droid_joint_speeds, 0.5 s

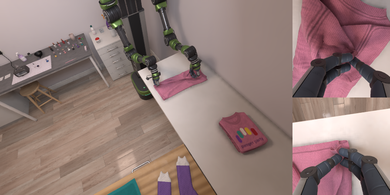R joints -13 18 99 -10 -77 -167, 615 -119 33, 0 0 -100, -100 3 0, 0, tips 0 -7 144, 12 4 147, -12 3 147. L joints -4 31 79 -12 -72 -161, 710 205 43, 0 0 -100, 96 27 0, 0, tips 0 24 147, 12 12 138, -12 12 139. Torso joints 544. Base. Camera 1329 -405 1009, -54 12 -83, 42 89 -15

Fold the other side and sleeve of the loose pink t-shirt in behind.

[0.00, 0.00, 0.00, 0.00, 0.00, 0.00, 1.00, 0.000, 0.000, 0.000, 0.000, 0.000, 0.000, 0.000, 0.000, 0.000, 0.00, 0.00, 0.00, 0.00, 0.00, 0.00, 0.80, 0.000, 0.050, -0.007, 0.000, 0.000, 0.000, 0.000, 0.000, 0.000, 0.000, 0.000, 0.000, 0.000]
